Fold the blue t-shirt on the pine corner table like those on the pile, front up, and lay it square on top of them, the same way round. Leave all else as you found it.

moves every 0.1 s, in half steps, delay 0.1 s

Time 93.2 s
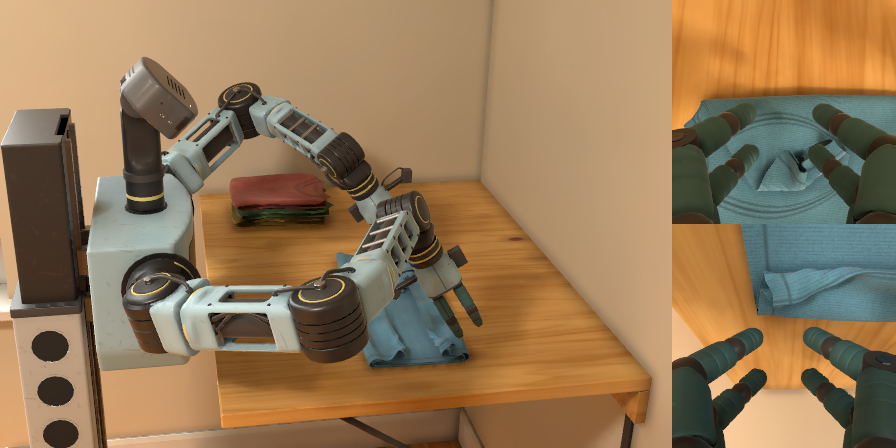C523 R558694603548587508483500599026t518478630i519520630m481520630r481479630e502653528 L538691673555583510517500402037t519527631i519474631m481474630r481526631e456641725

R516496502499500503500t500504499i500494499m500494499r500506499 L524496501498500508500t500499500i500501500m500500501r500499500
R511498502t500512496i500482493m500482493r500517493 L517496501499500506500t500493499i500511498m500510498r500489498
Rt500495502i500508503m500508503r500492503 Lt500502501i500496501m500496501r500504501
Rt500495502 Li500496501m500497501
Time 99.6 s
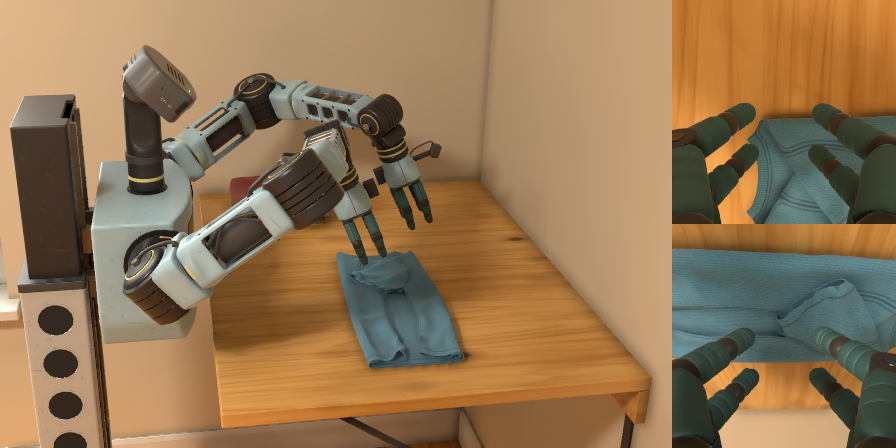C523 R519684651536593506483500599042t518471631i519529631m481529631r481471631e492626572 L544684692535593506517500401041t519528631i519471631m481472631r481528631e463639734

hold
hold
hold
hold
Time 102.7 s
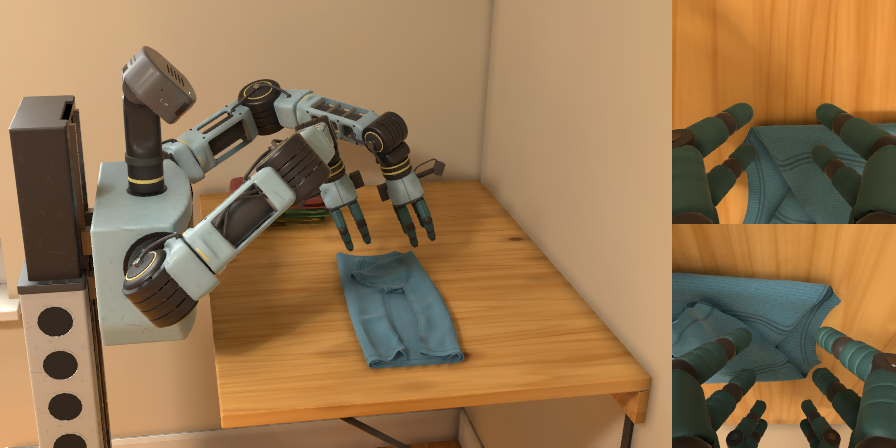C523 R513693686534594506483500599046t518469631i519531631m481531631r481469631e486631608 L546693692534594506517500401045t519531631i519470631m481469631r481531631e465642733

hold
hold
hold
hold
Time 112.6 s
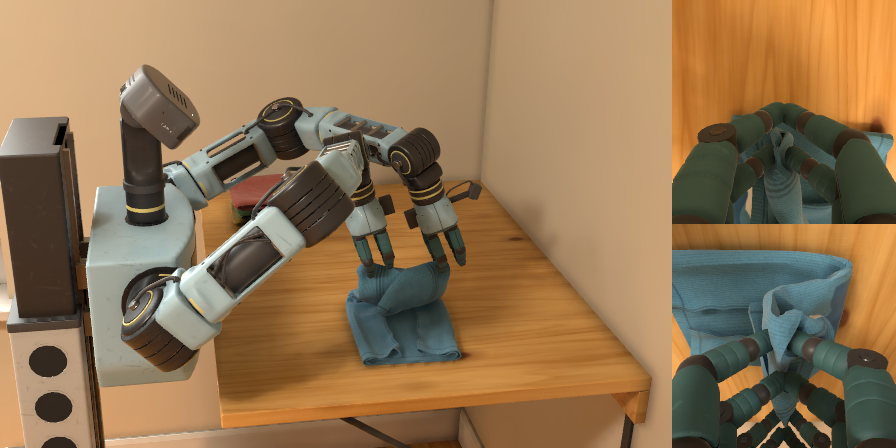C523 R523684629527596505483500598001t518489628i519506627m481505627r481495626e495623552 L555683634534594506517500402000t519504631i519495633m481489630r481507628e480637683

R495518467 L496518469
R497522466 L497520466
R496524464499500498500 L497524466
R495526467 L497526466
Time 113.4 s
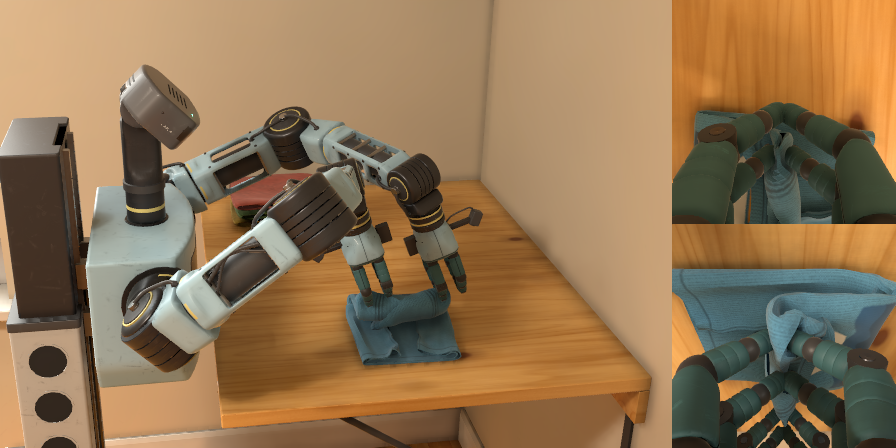C523 R522692618530595505483500598001t518489628i519506627m481505627r481495626e495623542 L554692623534594505517499401000t519504631i519495633m481489630r481507628e483640677

R497530481501500497500e473472503 L496532479
R496528483e473472510 L496530483
R498526489501500497500e474474515 L498528489
R499522491e478478517 L499524491
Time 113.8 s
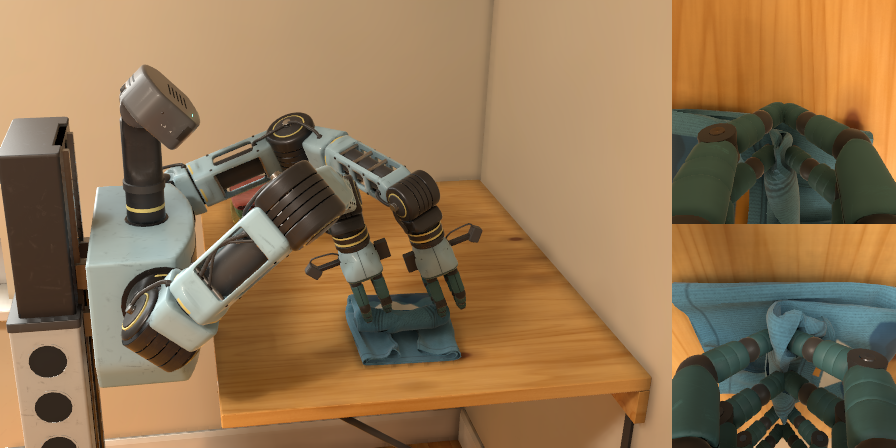C523 R522698615531595505483500598001t518489628i519506627m481505627r481495626e490618542 L554698619533594506517500401000t519504631i519495633m481489630r481507628e485643674

R498514494
L498506497
hold
hold
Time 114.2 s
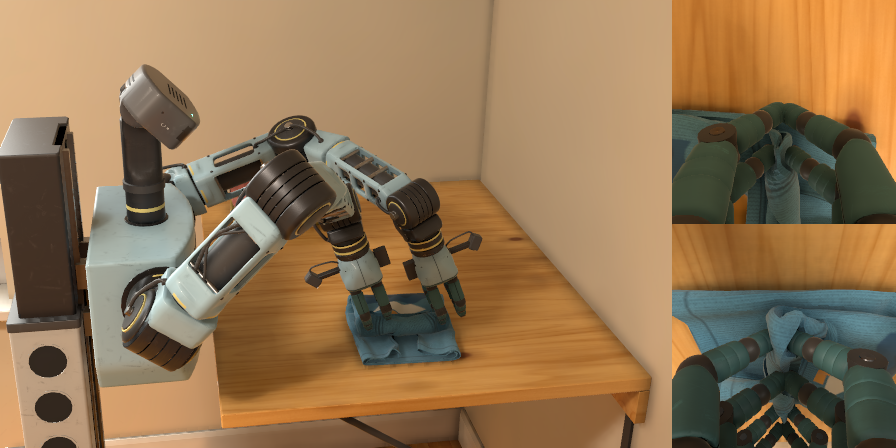C523 R522700614532595505483500599001t518489628i519506627m481505627r481495626e488616544 L554700619533594505517500401000t519504631i519495633m481489630r481507628e485643673

hold
hold
hold
R498500501
R497500502 L499500503
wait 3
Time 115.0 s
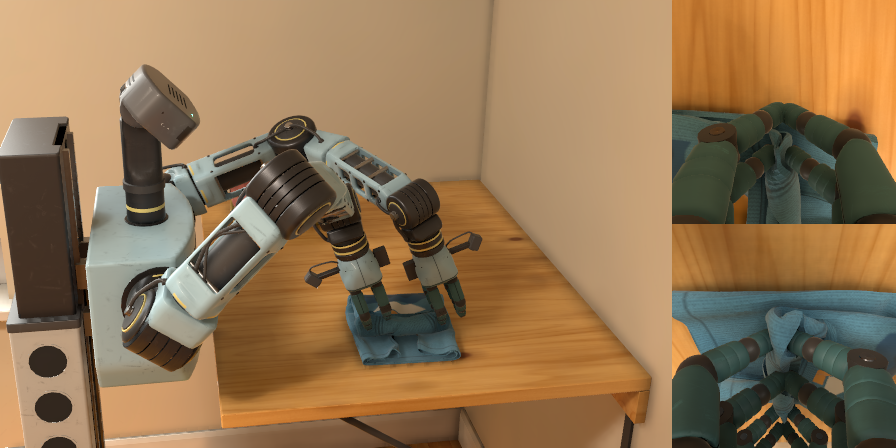C523 R522700614532595505483500599001t518489628i519506627m481505627r481495626e488616544 L554700619533594505517500401000t519504631i519495633m481489630r481507629e485643674

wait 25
R499500498 L499498498i500544460m500540469r500464472
Lt500478485i500535472m500533479r500471481
R499500496m500469475 L499500496t500495495i500513490m500515493r500489495
R498500494t500523487m500469476r500530477 L500500493t500507500i500495498m500501500r500503502
R499500491t500518492i500476485m500477485r500523486 L499500491t500511501i500489499m500496501r500508503
R499500491t500504499i500495498m500496498r500503498 L499500491t500508501i500491500r500507502
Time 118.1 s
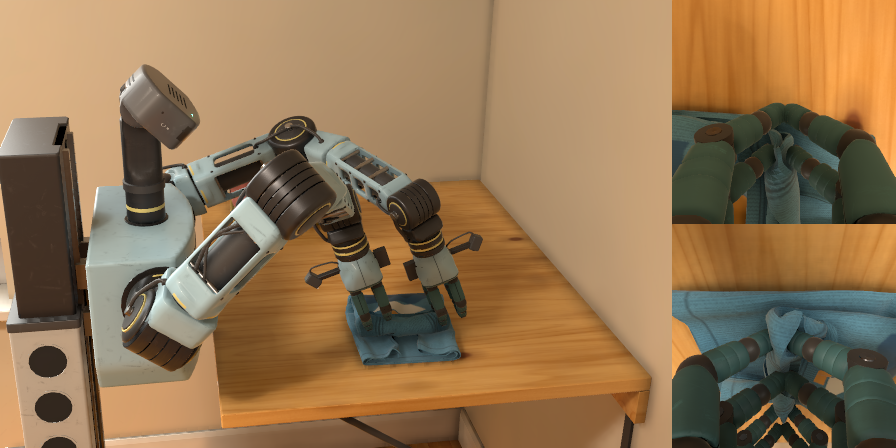C523 R522701614532595505483500599001t518489628i519506627m481505627r481495627e488616543 L554700618533594505517500401000t519508630i519494631m481487631r481510630e485644672

R500500488t500494503i500510504m500511504r500489504 L501502490t500508500i500490500m500493500r500509501
R500500488t500490503i500514504m500515504r500485504 L501502490t500505500m500494500r500508500
R500500486t500489503i500516504 L501502487t500506500i500494500m500492500
R502500484t500492501i500514502m500510501r500490502 L501500483t500505500i500495500m500493499
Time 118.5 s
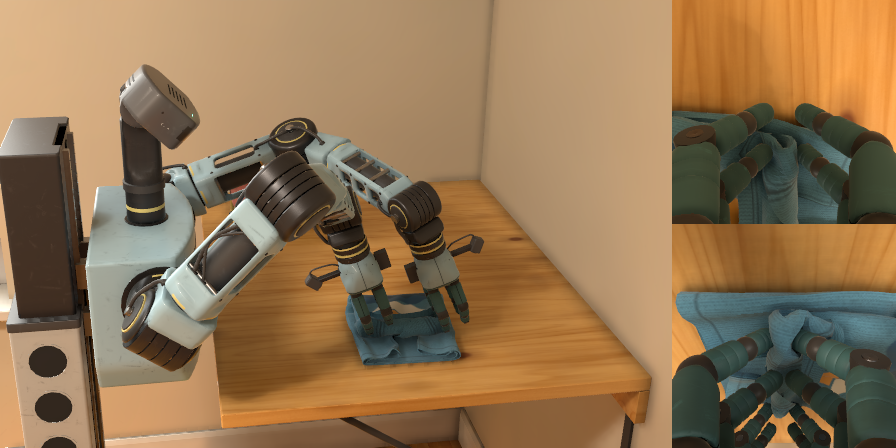C523 R522701612532595505483500599012t518485630i519513630m481511630r481489629e488616542 L555701617533594505517500401017t519517631i519484631m481482631r481519632e486644671

R502500482t500497500i500511501 L500500481m500497500r500501499
R501500480 L501500480
R501500480m500501500 L502500477m500502500
R502500477i500501500r500499500 L502500475i500499500
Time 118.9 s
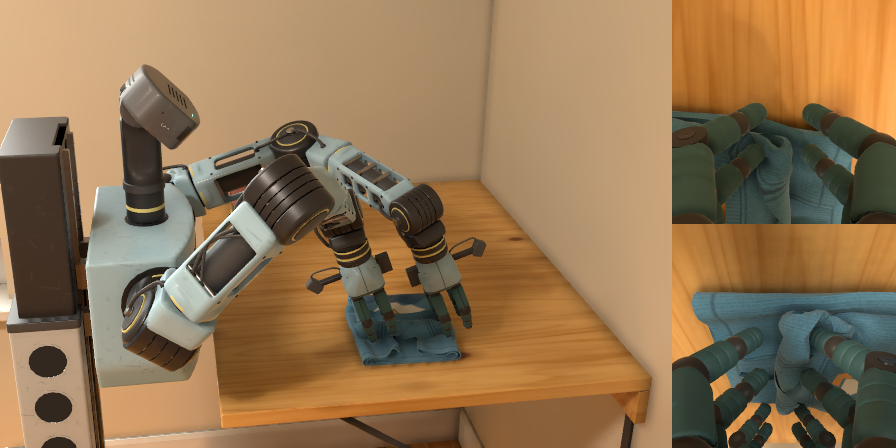C523 R523701609532595506483500598033t518478631i519526632m481521631r481479631e488616539 L555701614533594505517500401026t519521631i519479631m481477631r481522631e486645668

R501500473i500499500 L501500473
R502500470i500498500 L502500470
R504500469i500497500 L502500470
R504500466i500496500 L502500467m500501500
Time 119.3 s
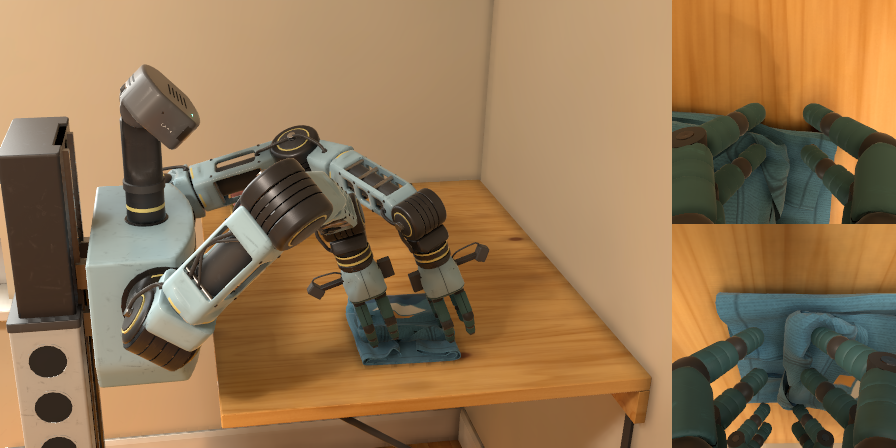C523 R523701605532595506483500598033t518478631i519527632m481521631r481478631e487616535 L556701609533594505517500401027t519521631i519479631m481478631r481522631e487645664

R504500466i500496500 L502500467
R504500466499500498500i500496500 L502500467
R503500465 L504498466
R505498463 L503498465
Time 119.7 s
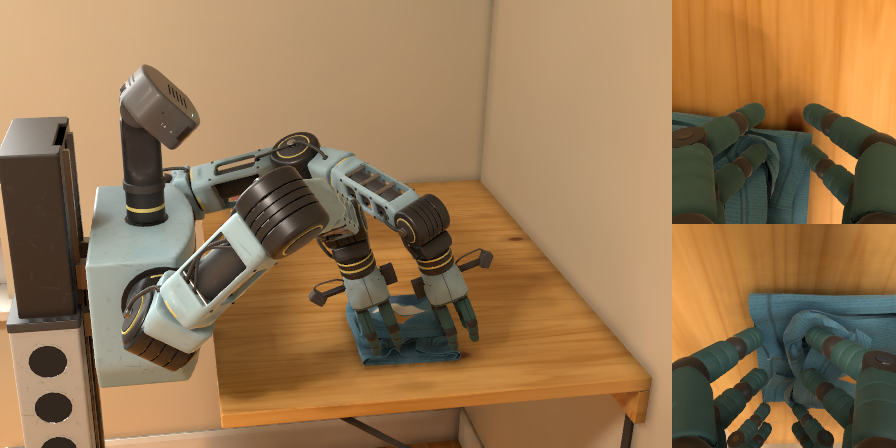C523 R524701599532595506483500598029t518478631i519523632m481521631r481478631e486617529 L557701603533594506517500401027t519521631i519478631m481478631r481522631e487647658

R504498462 L505498463
R505498463 L505498463
R502498467e500518464 L504496469
R502494475t500499500i500501500m500502501r500499500e504520466 L504494476t500501500i500499500m500499500r500501500
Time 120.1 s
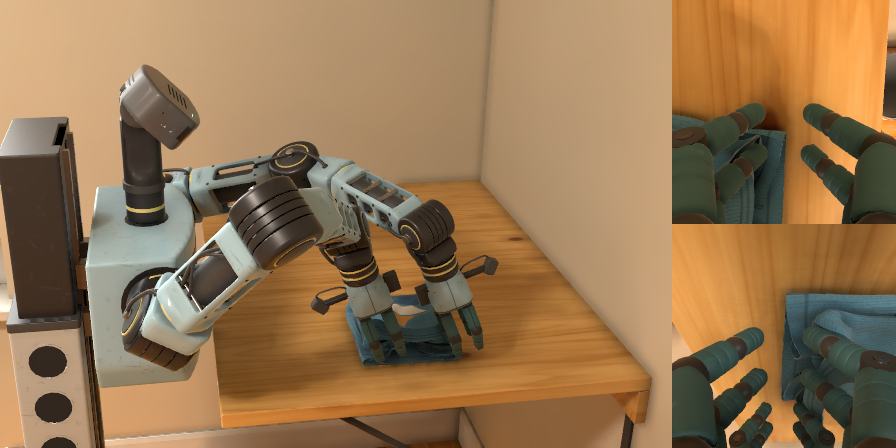C523 R525701592532594506483500598028t518478631i519522632m481521631r481478631e485618523 L558701597533594506517500401027t519521631i519478631m481479631r481522631e487649650

R501488483 L502488484
R501482490t500497500i500504500m500504500r500496500 L499482491t500504500i500496500m500496500r500503500
R499472496r500497500e499510484 L498472497t500503500
R499464498t500496500i500505500m500505500r500495500e504516481 L498464497t500505500i500495500m500495500r500505500
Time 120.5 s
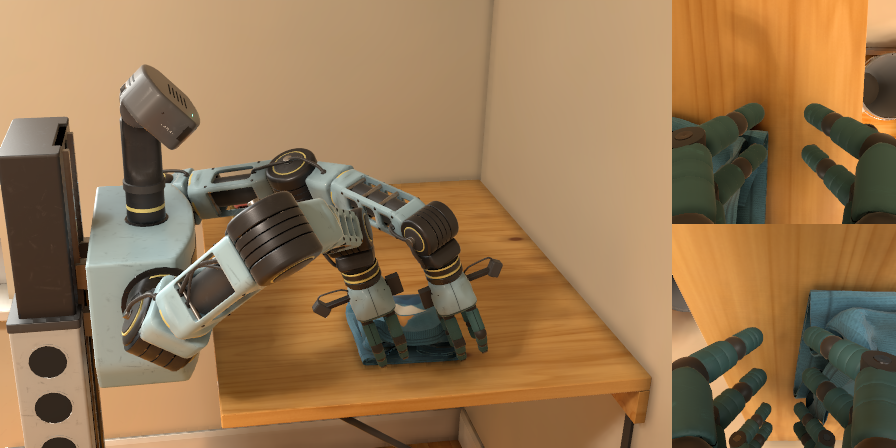C523 R526700588532594506483500598030t518477631i519523632m481523631r481477631e484620518 L558699593533594505517500401029t519523631i519477631m481477631r481523631e486650645

R499462498t500497500e503514483 L499460498
R500462500t500495500i500505500m500505500r500495500 L498462501t500505500i500495500m500494500r500506500
R497466507m500504500r500496500 L495466508i500496500m500496500
R495470518t500495500i500505500m500505500r500495500 L494470516t500506500i500494500m500494500r500506500
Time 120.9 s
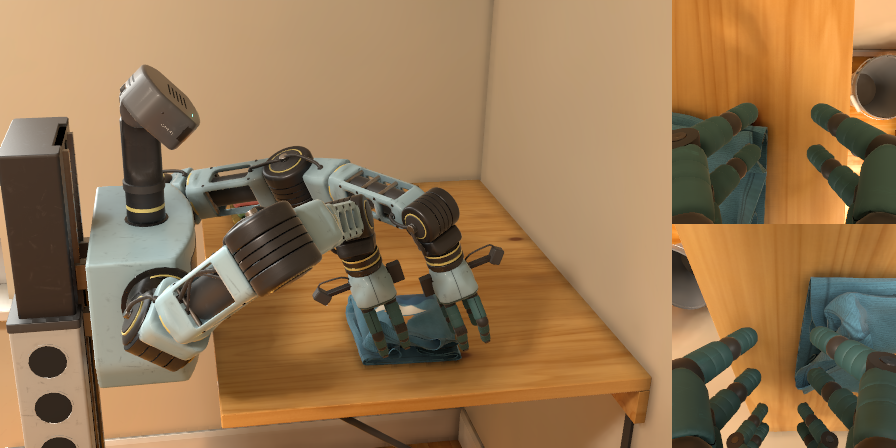C523 R526693587532595505483500598039t518472631i519528632m481528631r481472631e484622515 L559693592533594505517500401039t519528631i519473631m481473631r481528631e485648643

R493472529t500495500i500505500m500505500r500495500 L493472529499500503500i500495500m500495500r500505500
R492474539t500495500i500505500m500505500r500495500 L492474539t500505500i500494500m500494500r500506500
R489476545t500495500i500506500m500506500r500494500 L491476544499500503500t500504500i500495500m500495500r500505500
R489480545t500495500i500506500m500505500r500494500 L489478545499500503500t500505500i500495500m500495500r500505500
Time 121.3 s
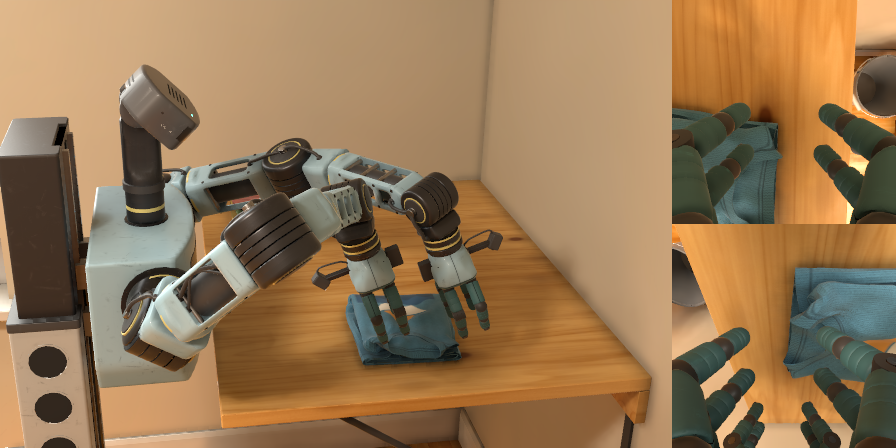C523 R525688592532595505483501599051t518466631i519533632m481534631r481467631e484619520 L558688597533594505517500401052t519534631i519466631m481466631r481534631e485644649

R489484538m500504500r500496500 L490484540
R493488529 L491488530499500503500t500502500
L495494518499500503500
R497496507
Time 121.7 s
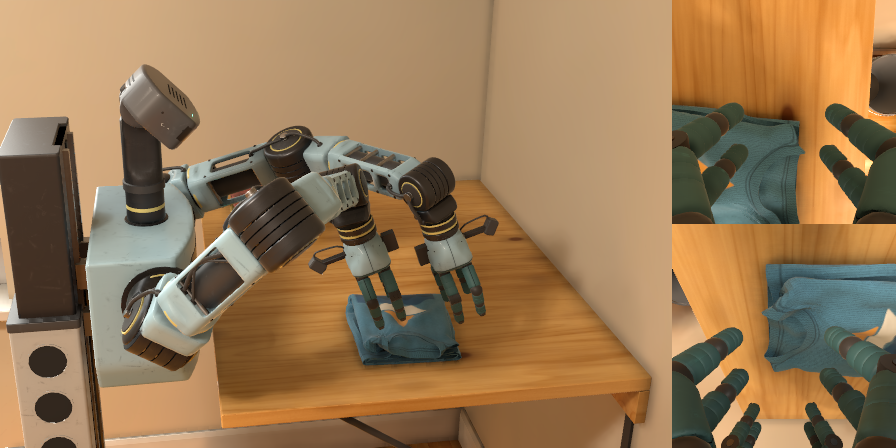C523 R524685599532595505483501599060t518462631i519538632m481538631r481462631e485618524 L556685603531595505517499401060t519538631i519462631m481462631r481538631e485642655

R497498502
hold
hold
hold
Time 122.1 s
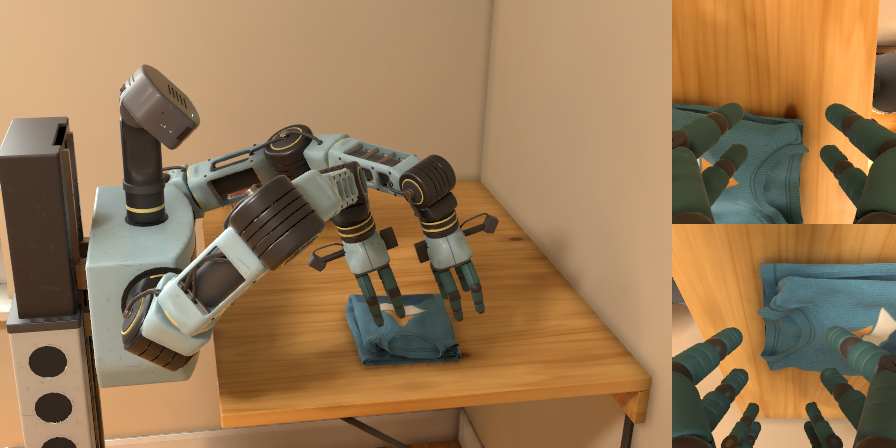C523 R524685599532595505483500598060t518462631i519538632m481538631r481462631e485618524 L556685604531595505517499401060t519538631i519462631m481462631r481538631e485642655

R498506501504498499500t500501500i500499500m500498500r500502500 L496506501506498501500
R499516503511496498500m500499500r500501500 L494514502512496500500t500499500i500502500m500502500r500498500
R499528506511498495500t500505499i500493499m500492499r500508499 L492528503509496496500t500495500i500507500m500507500r500493500
R497540509507498493500t500502500i500498500m500499500r500501500 L491540504506498494500t500499500i500501500m500501500r500499500
R496548512505500492500t500506499i500491499m500491499r500509499e505498516 L488548508503500493500t500493499i500510499m500510499r500490499
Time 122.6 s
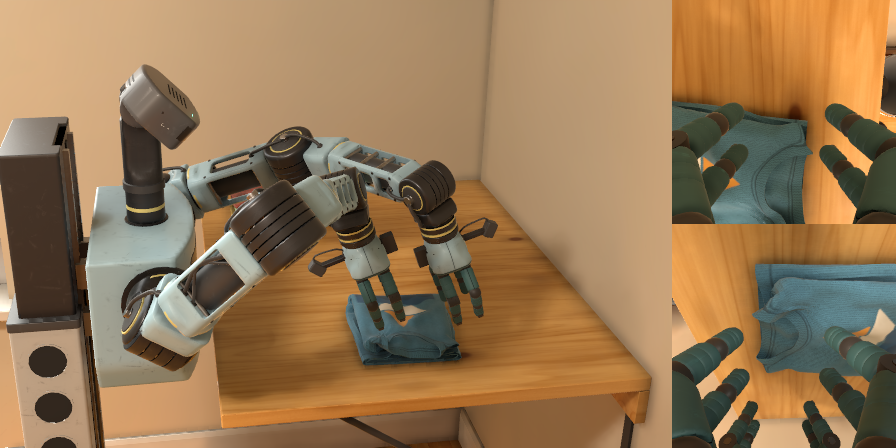C523 R524688599534594510481496598055t518464631i519535631m481535631r481466631e486619523 L556688604531594510519504402054t519536631i519465631m481465631r481535631e486643654

R494552513502500492500t500500501i500501500m500502500r500498500e494484530 L488552508503500493500t500500501i500499500m500499500r500501500
R495550510502500492500t500499500i500501500e472460549 L489548505501500494500t500501500
R494544506e455448563 L492544505501500494500t500502500
R495536503e455452563 L493536504
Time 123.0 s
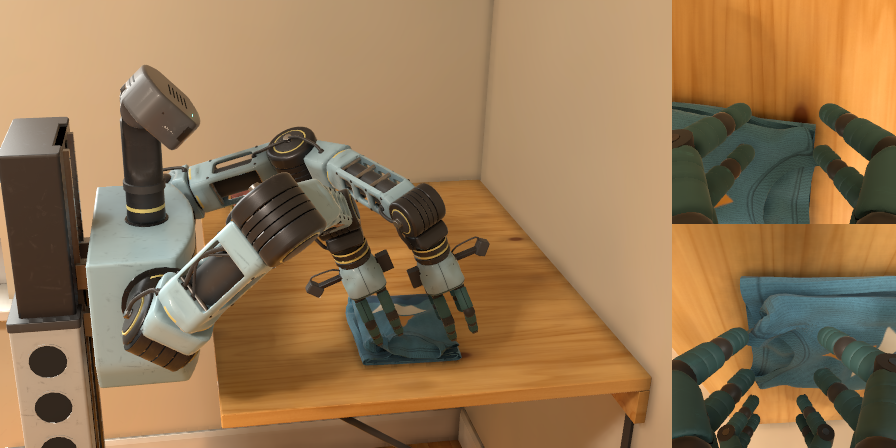C523 R524698602538592512481495598053t518465631i519534631m481534631r481466631e482614530 L555697605535593511519505402052t519535631i519466631m481466631r481534631e486644658

R498528501e466466554 L497532502
R500524500e478478543 L498526501
R500522500e484486537 L499522498
R497516499e488490529 L497516499
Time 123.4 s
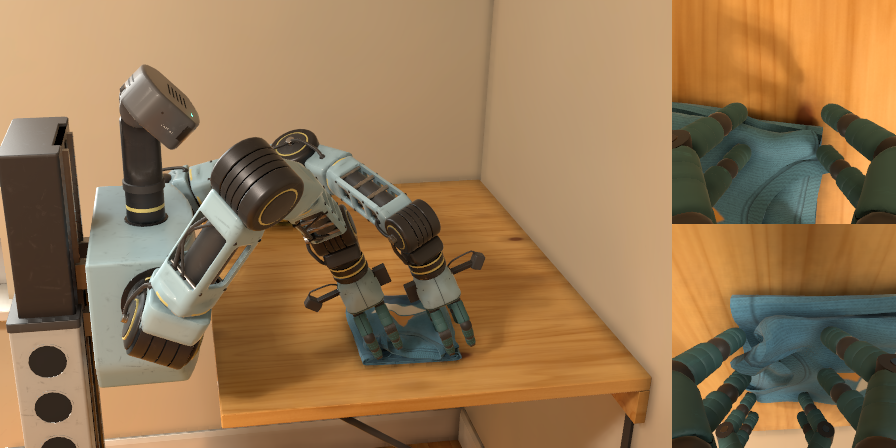C523 R524702602539591512481495598054t518464631i519535631m481535631r481465631e478609537 L554703605536593511519505402053t519535631i519465631m481465631r481535631e487646659

R497512499499500498500t500501500i500499500m500499500r500501500 L497512502t500499500i500501500m500501500r500499500
Rt500508499i500488498m500488499r500512499 Lt500495499i500507499m500508499r500493499
R499504503t500516497i500475494m500475495r500525495 L498504504t500497500i500503500m500504500r500497500
R498504504t500527492i500459485m500461485r500539485 L498504504t500490499i500515498m500515498r500485498
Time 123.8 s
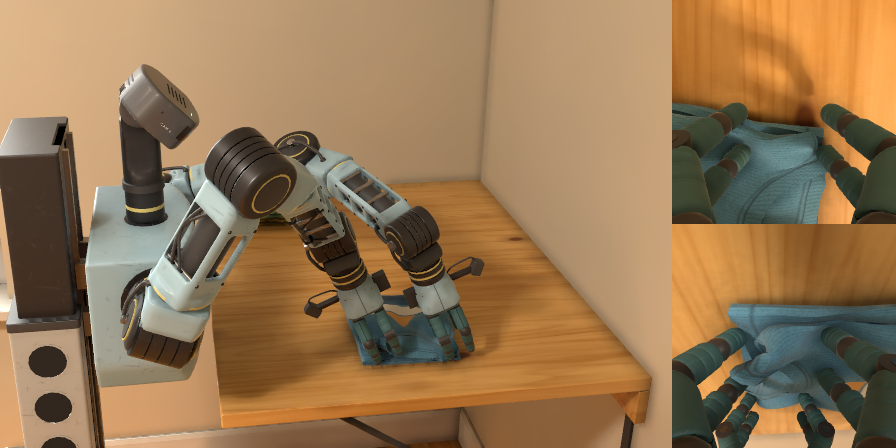C523 R524705602539591512481495598052t518466631i519534631m481534631r481467631e476608541 L554705605536593512519505402051t519534631i519466631m481466631r481534631e487646659

R499502506t500526491i500462484m500464484r500536484 L499504506t500498501i500501501m500503501r500498501
R498502504t500516496i500478492m500480492r500520492 Lt500493499i500511498m500512498r500489498
R498500504t500508499i500490498m500490498r500510498 L498504504t500501501i500499501m500500501r500501501
R498500504t500503501i500497501m500497501r500503501 L498504504i500498501m500501501r500502501
